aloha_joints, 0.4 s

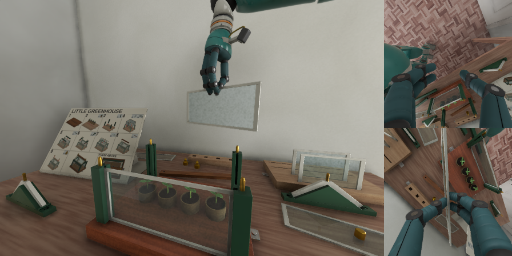R joints 113 64 -83 75 116 -98 -74, 516 -235 305, -2 10 -99, -36 93 10, 0, tips 0 -7 144, 12 7 146, -12 7 146. L joints 115 89 -73 123 -57 100 77, 315 255 312, 0 0 -100, 97 26 0, 45, tips 0 32 146, 12 -31 147, -12 -31 147. Torso joints 482. Base. Head -22 8. Camera 194 -35 248, 92 -37 -14, -37 -93 0
[2.008, 1.555, -1.267, 2.150, -0.990, 1.741, 1.349, 0.36, 0.000, 0.032, 0.146, 0.012, -0.031, 0.147, -0.012, -0.031, 0.147, 1.970, 1.113, -1.443, 1.315, 2.020, -1.707, -1.288, 0.00, 0.000, -0.007, 0.144, 0.012, 0.007, 0.146, -0.012, 0.007, 0.146, 0.482, 0.000, 0.000, 0.000, -0.382, 0.140]

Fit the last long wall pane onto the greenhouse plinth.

[2.009, 1.554, -1.267, 2.151, -0.988, 1.740, 1.352, 0.36, 0.000, 0.032, 0.146, 0.012, -0.031, 0.147, -0.012, -0.031, 0.147, 1.959, 0.927, -1.397, 1.229, 2.012, -1.729, -1.673, 0.00, 0.000, 0.020, 0.127, 0.012, -0.016, 0.133, -0.012, -0.017, 0.133, 0.482, 0.000, 0.000, 0.000, -0.382, 0.140]
